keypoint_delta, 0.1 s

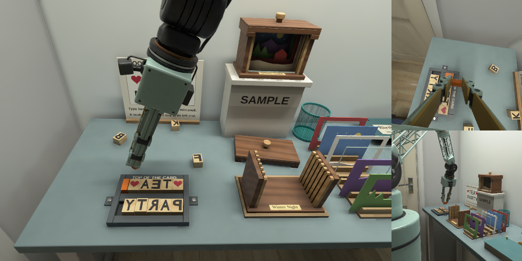R -123 365 394, -36 93 -2, -5 1 100, 33. Camera 471, 3 60 80, 100 -5 0

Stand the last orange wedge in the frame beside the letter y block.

R480496485523509534527509469
